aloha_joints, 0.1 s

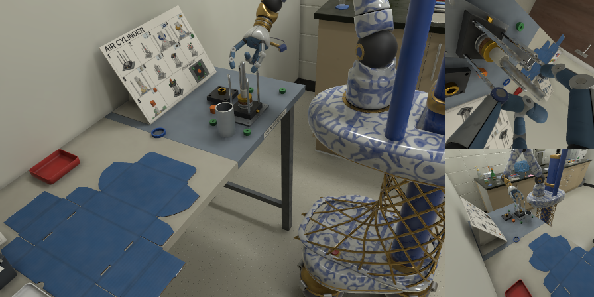R joints 43 26 37 119 43 58 -129, 435 117 979, -3 78 -62, -1 62 79, 60, tips 0 28 101, 38 21 146, -37 21 147. Torso joints 506. Base. Camera -215 1106 1580, 49 -62 -61, -82 -56 -10
[0.744, 0.458, 0.638, 2.082, 0.748, 1.020, -2.246, 0.42, 0.000, 0.028, 0.101, 0.038, 0.021, 0.146, -0.037, 0.021, 0.147, 0.506, 0.000, 0.000, 0.000]

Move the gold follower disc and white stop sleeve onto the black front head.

[0.734, 0.491, 0.632, 2.097, 0.744, 0.974, -2.268, 0.43, 0.000, 0.029, 0.102, 0.038, 0.021, 0.146, -0.038, 0.021, 0.147, 0.506, 0.000, 0.000, 0.000]
